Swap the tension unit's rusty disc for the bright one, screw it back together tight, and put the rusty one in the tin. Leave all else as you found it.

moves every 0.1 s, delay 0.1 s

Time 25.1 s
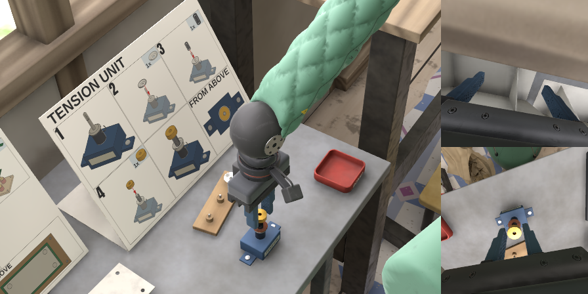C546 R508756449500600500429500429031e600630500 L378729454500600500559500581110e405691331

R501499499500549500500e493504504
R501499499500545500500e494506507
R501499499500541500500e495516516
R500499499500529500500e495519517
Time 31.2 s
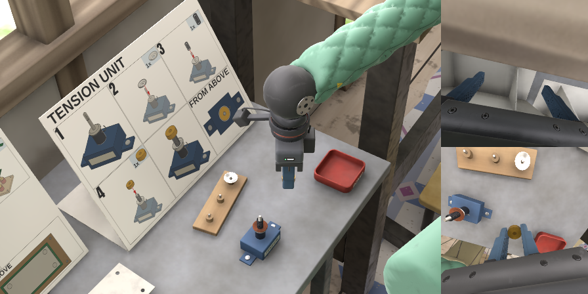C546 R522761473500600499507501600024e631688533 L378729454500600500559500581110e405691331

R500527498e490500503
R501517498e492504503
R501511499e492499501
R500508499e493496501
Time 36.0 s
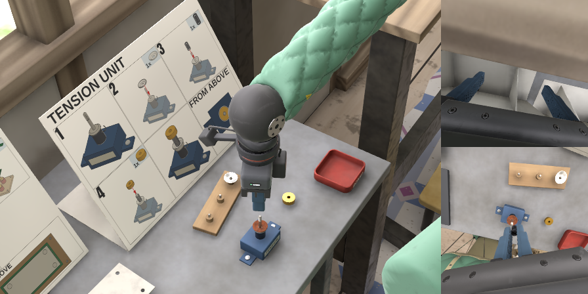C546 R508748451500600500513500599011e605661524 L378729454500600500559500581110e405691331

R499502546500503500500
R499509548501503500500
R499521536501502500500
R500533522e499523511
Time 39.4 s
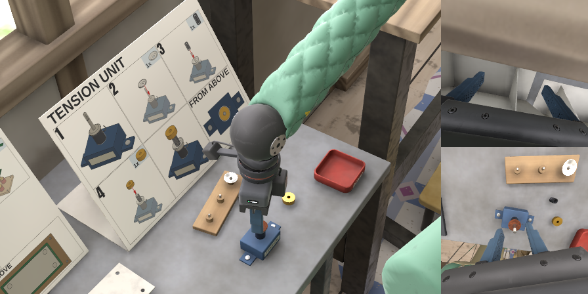C546 R508758449500600500522500597042e600663525 L378729454500600500559500581110e405691331

R501510499
hold
hold
hold
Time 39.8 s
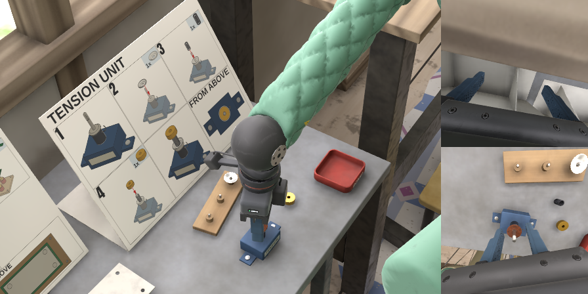C546 R508763449500600500522500597042e598664526 L378729454500600500559500581110e405691331

R500499499500500500478
hold
hold
hold
hold
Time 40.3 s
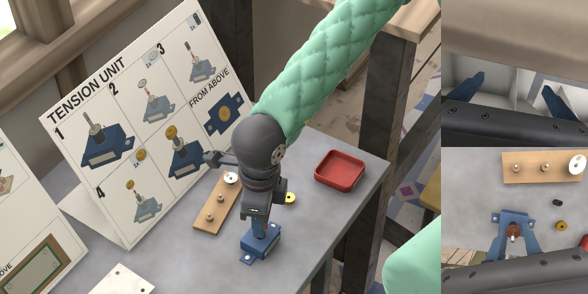C546 R508763449500600500522500597030e598664526 L378729454500600500559500581110e405691331

hold
hold
hold
hold
hold
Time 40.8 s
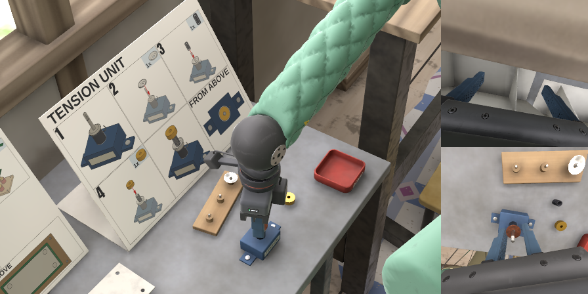C546 R508763449500600501522499597030e597664525 L378729454500600500559500581110e405691331

hold
hold
R500499496
hold
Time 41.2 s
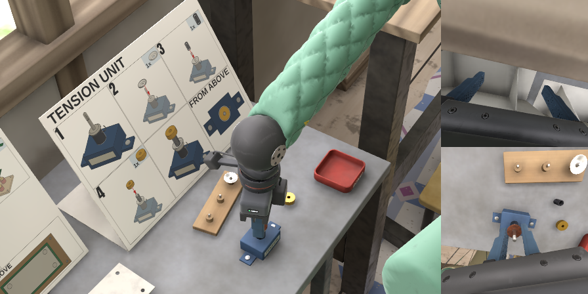C546 R508763449500600500522500597026e597664526 L378729454500600500559500581110e405691331

R500497499
R500491499500500500493
R501484499500500500504
R501480498
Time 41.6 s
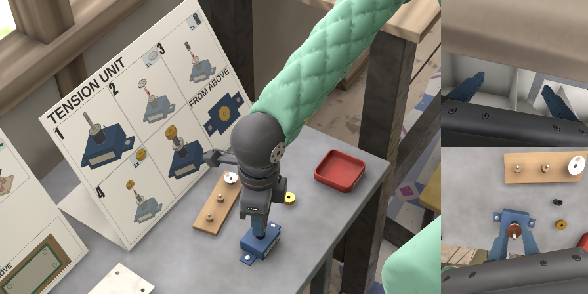C546 R508761449500600500522500597026e598663525 L378729454500600500559500581110e405691331

R501479499
R501479500
R504481504e510503502
R511486510500501499500e518509506
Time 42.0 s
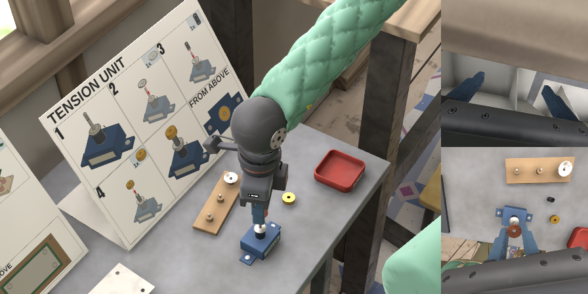C546 R508752449500600500522500597026e602661524 L378729454500600500559500581110e405691331

R521491519500502499500e531517509
R530496529500503499500e544525511
R536499535500503498500e553533513
R538500537500502498500
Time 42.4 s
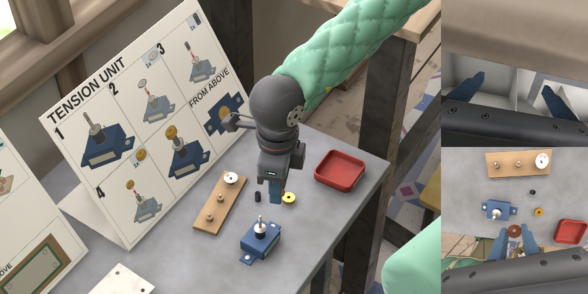C546 R518750459501600499525500597026e617667527 L378729454500600500559500581110e405691331

R538500537500503498500
R538500537500503498500
R538500537500503498500
R538500537501503497500e549552500
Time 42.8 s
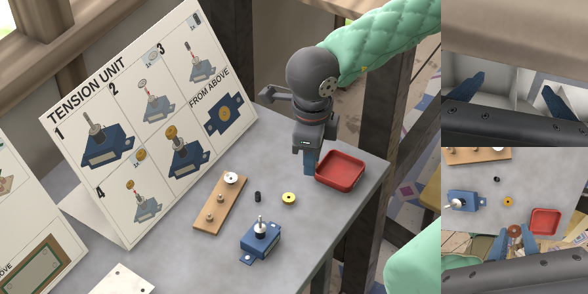C546 R535750474503600498529501596026e644684529 L378729454500600500559500581110e405691331

R534507533
R526519526501502498500
R516524516
R507521506
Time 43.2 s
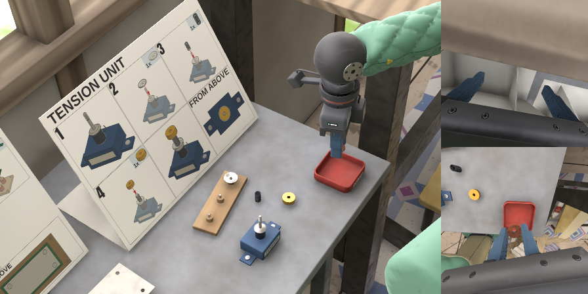C546 R548756487505600498532501595026e663706527 L378729454500600500559500581110e405691331

R501513500
R500505498
hold
R501498499
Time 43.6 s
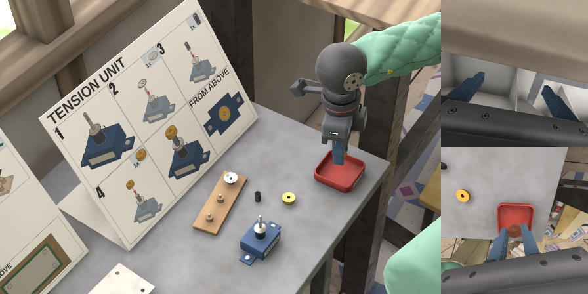C546 R548761488506600498532500595026e665710527 L378729454500600500559500581110e405691331

hold
R500502499
R500509499
R501517500
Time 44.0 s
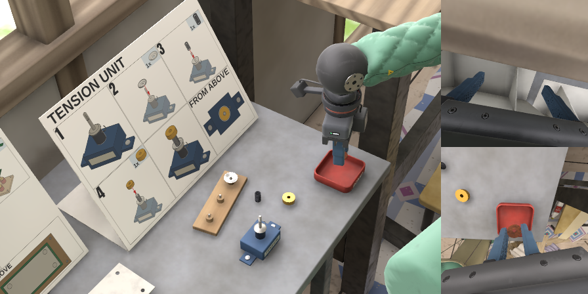C546 R548762488506600498532500595026e666711527 L378729454500600500559500581110e405691331

R501525500
R501525500
R500517499
R501508498
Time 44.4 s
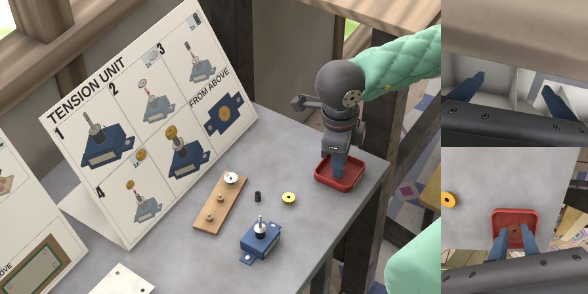C546 R549772488506600498532500595026e666713527 L378729454500600500559500581110e405691331

R500502499
R500499499
hold
hold
R501498499500500500510
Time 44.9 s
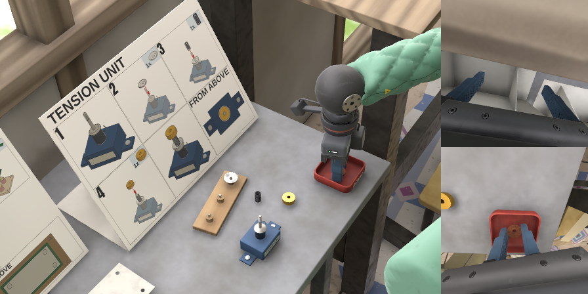C546 R549774488506600498532500595026e666714527 L378729454500600500559500581110e405691331

R501498499500500500507
hold
hold
R500495499
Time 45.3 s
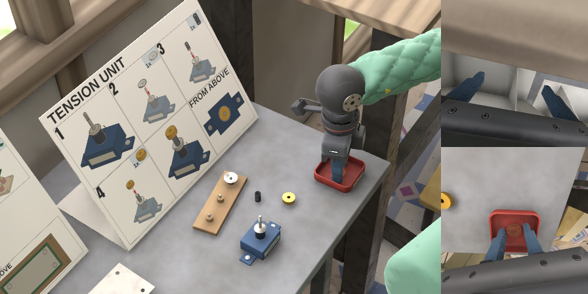C546 R549774488506600498532500595033e666714527 L378729454500600500559500581110e405691331

R500487499
R500475499
R500461498
R491458498500500500513e486477503
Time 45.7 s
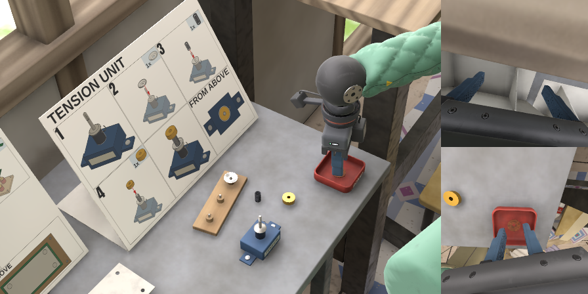C546 R549767489505600498532500595033e666713527 L378729454500600500559500581110e405691331

R475466496e469463508
R460480494500500501500e453449508
R449491494e443447508
R445497494501500502500e437452506
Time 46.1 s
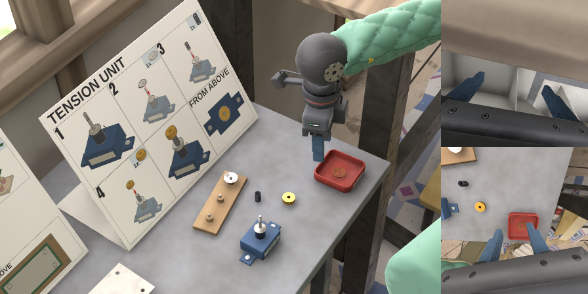C546 R536755487505600498532500595046e656699529 L378729454500600500559500581110e405691331

R444499493501500502500e437459505 L501498499
R445498493501500503500e437466502
R444499493e437472501
R448502494500500503500
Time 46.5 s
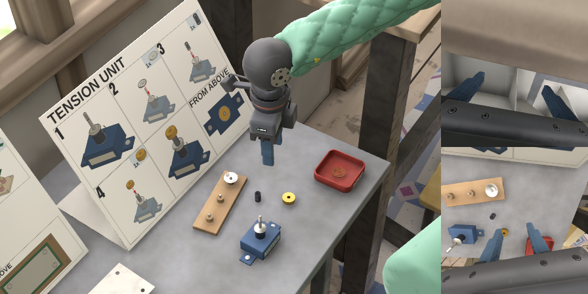C546 R513755486503600500532500595046e631680531 L378729454500600500559500581110e405691331

R454506494
R467510496501500502500
R484515498
R496513499
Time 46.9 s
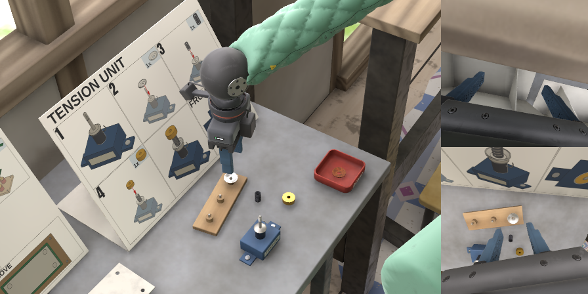C546 R496758485501600500532500595046e611673530 L378729454500600500559500581110e405691331

R501506499
R500500499
hold
hold
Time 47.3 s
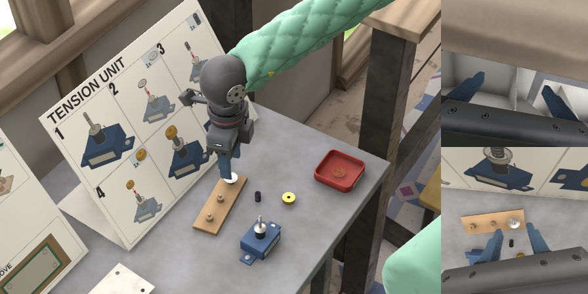C546 R495761485500600500532500595046e609673530 L378729454500600500559500581110e405691331

R500504499500500500496
R500510499
R500515499
R500516498e489511505
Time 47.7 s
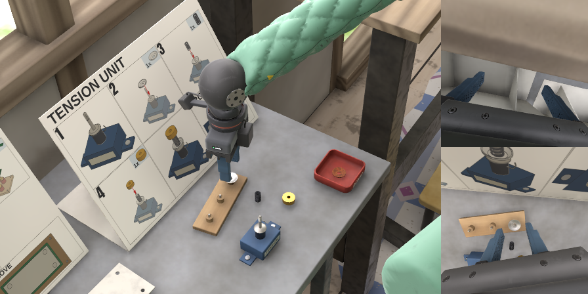C546 R495764485500600500532500595042e608674531 L378729454500600500559500581110e405691331

R500514498e490511505
R501510499e491507503
R501505499
hold
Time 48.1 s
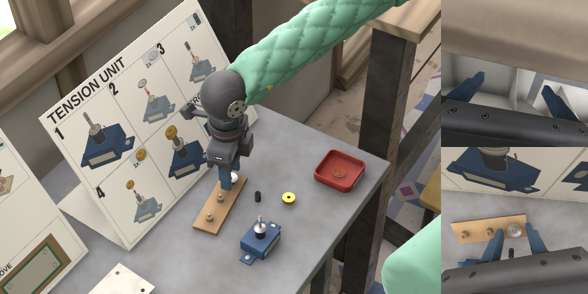C546 R495770485500600500532500595042e606677532 L378729454500600500559500581110e405691331

hold
hold
R500499499500500500478
hold
hold
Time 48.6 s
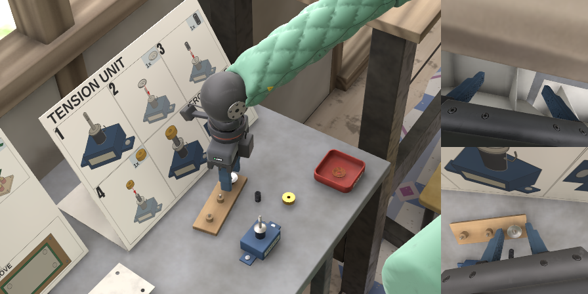C546 R495771484500600500532500595040e606677532 L378729454500600500559500581110e405691331

hold
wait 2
R500495499500500500493
R500489499500500500504
R501484499
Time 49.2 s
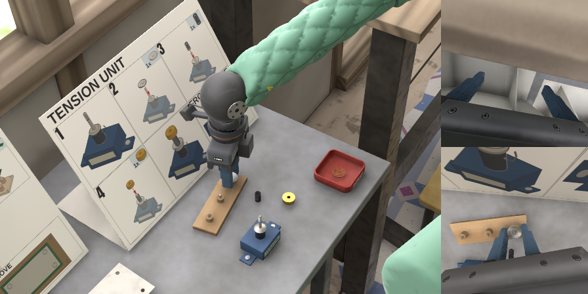C546 R495770485500600500532500595026e606677532 L378729454500600500559500581110e405691331

R501480498
R501478497
R502477494
R506479485500499500500
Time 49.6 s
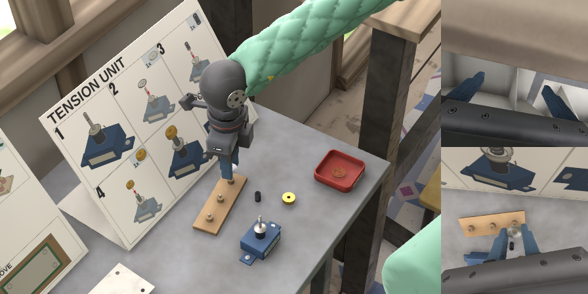C546 R495763484500600500532500595026e608674531 L378729454500600500559500581110e405691331

R510479472500498500500e496492496
R514480462500497500500e493491495
R516480457500497500500e491487493
R517478455500497500500e490483491
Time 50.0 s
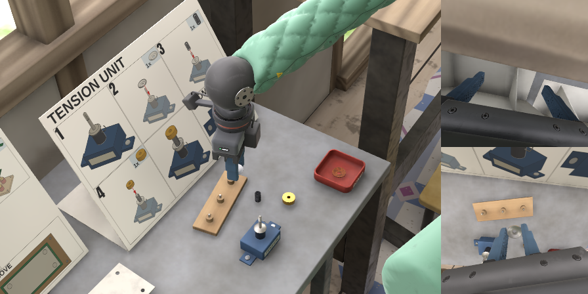C546 R499755474500600500530500595026e609670529 L378729454500600500559500581110e405691331

R517479454500497499500e488483491
R516480457499497499500
R514484463499497499500
R510491473
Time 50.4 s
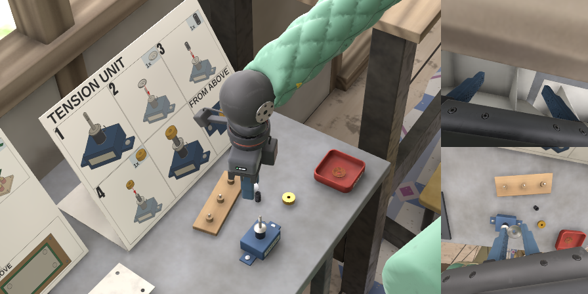C546 R505747456500600500526500597026e607662524 L378729454500600500559500581110e405691331

R506501485500499500500
R502505494
R500503498
hold
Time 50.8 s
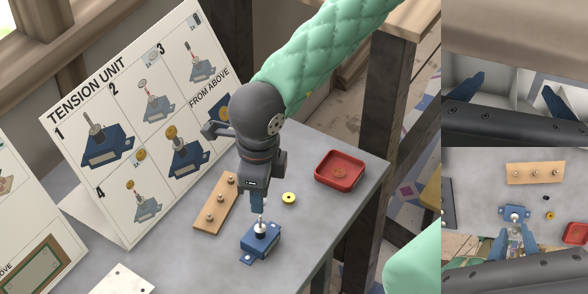C546 R508746449500600500524500597026e605659522 L378729454500600500559500581110e405691331

hold
hold
R501505499
R501513499
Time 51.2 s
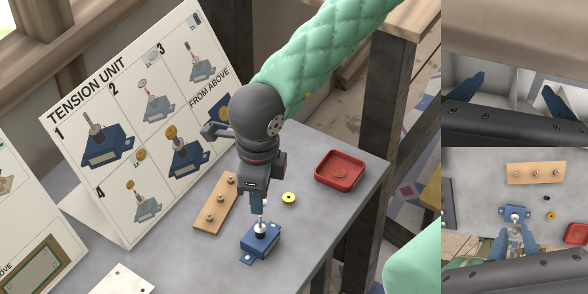C546 R508746449500600500524500597026e604659522 L378729454500600500559500581110e405691331

R501517499
R501516498
R502512498e490509506
R501508498
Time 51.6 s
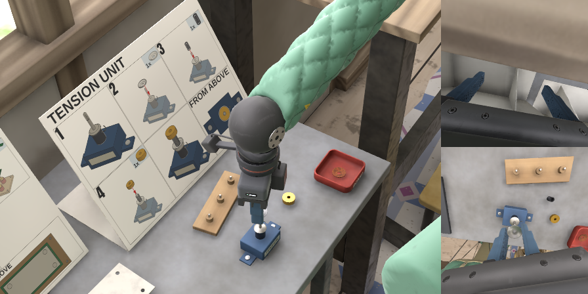C546 R508754449501600500524500597026e602660523 L378729454500600500559500581110e405691331

R500505499
R500504499
hold
hold
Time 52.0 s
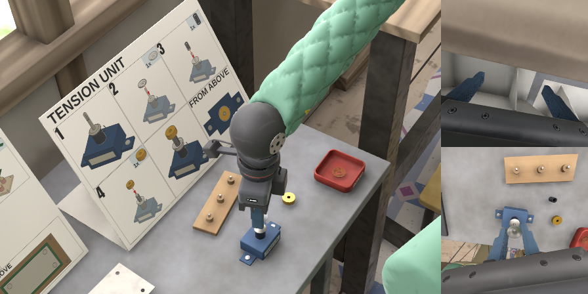C546 R508756449500600500524500597026e600662525 L378729454500600500559500581110e405691331

hold
R501503499
R501508499
R501511499
R501512499
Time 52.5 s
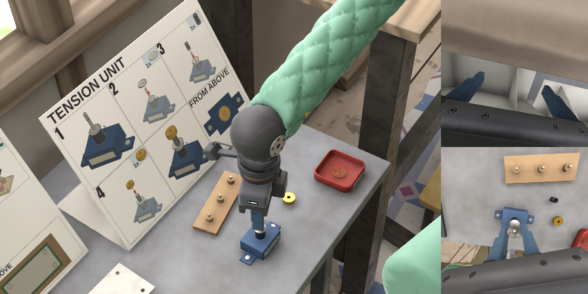C546 R508758449500600500524500597026e600662525 L378729454500600500559500581110e405691331

R501510499
R500507498
hold
R501500499
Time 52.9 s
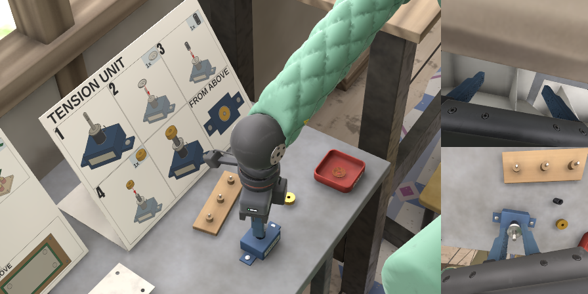C546 R508763449500600500524500597026e597663525 L378729454500600500559500581110e405691331

hold
hold
R500500499500500500514
hold
hold
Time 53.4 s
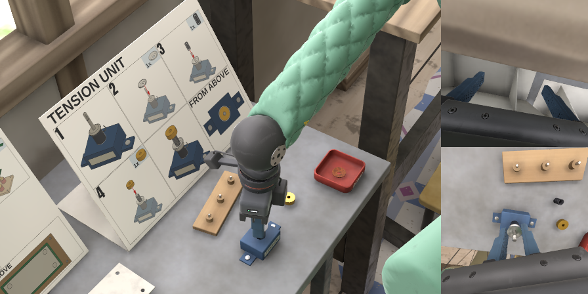C546 R508763449500600500524500597026e597663525 L378729454500600500559500581110e405691331

hold
R501498499
R501491499
R501484499
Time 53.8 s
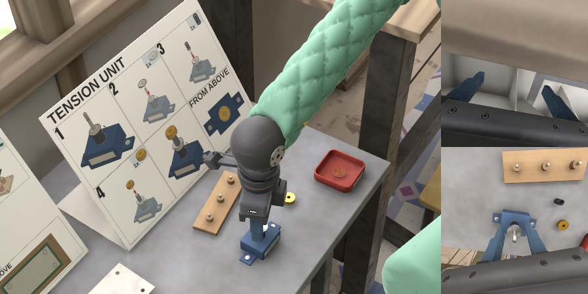C546 R508763449500600500524500597040e597664525 L378729454500600500559500581110e405691331

R500474499e508498500
R500467503500499500494
R500475520
R499486537500498500500
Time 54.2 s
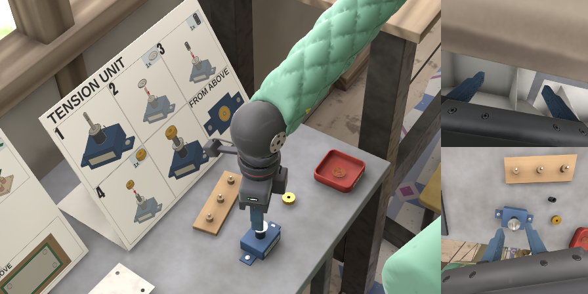C546 R508754449500600500523500597040e602662524 L378729454500600500559500581110e405691331

R499498548500496500500
R499504550500496500500e523528513
R499516538501497500500e511526512
R499526523
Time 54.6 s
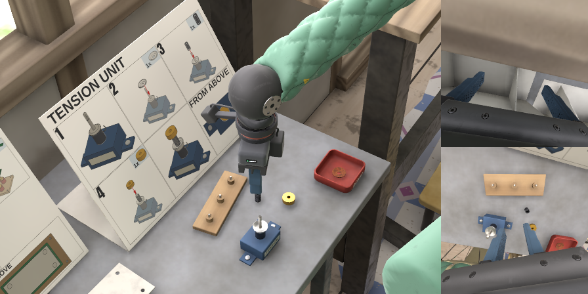C546 R508752468500600499519501598034e615670528 L378729454500600500559500581110e405691331

R499525510501499500500
R500517502
R501508499
hold
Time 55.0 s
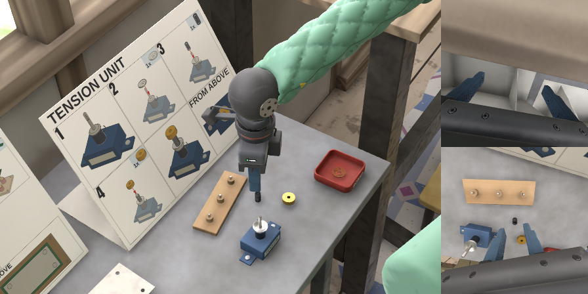C546 R508761474500600500517500599034e616676531 L378729454500600500559500581110e405691331

hold
hold
R500505499500500500496
R500512499
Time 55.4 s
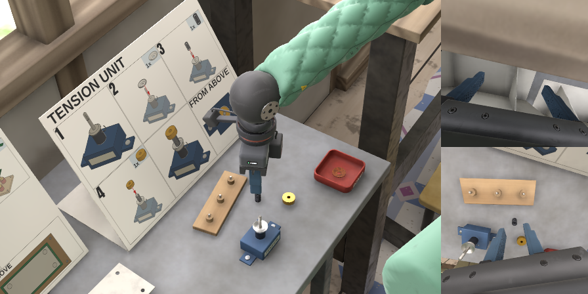C546 R508762474500600500517500598034e616676531 L378729454500600500559500581110e405691331

R501517499
R501518499
R501517499e489510505
R500512498
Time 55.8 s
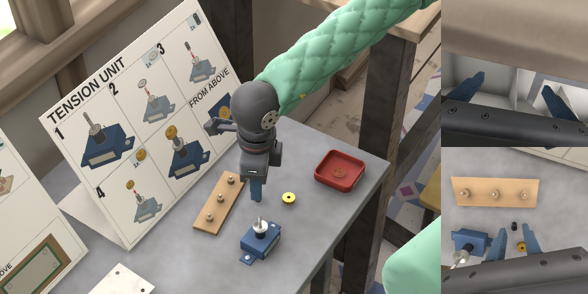C546 R508769475500600500517500598030e614678532 L378729454500600500559500581110e405691331

R500506498
hold
hold
hold
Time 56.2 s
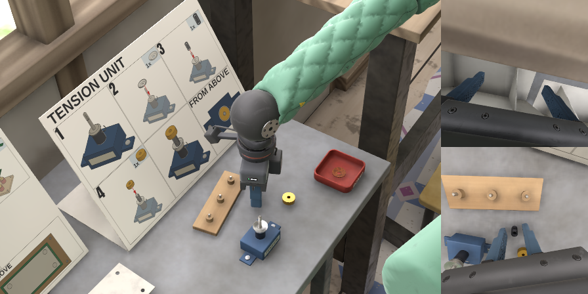C546 R508773474500600500517500598030e613680533 L378729454500600500559500581110e405691331

R501498499
hold
R501498499
hold
hold
R500498499500500500477
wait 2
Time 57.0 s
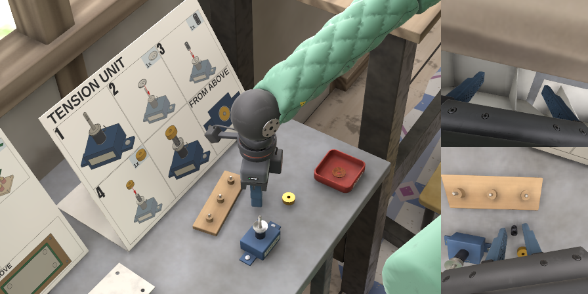C546 R508773474500600500517500598029e613680533 L378729454500600500559500581110e405691331

hold
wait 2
R501497498
R501492498500500500504
R500484499
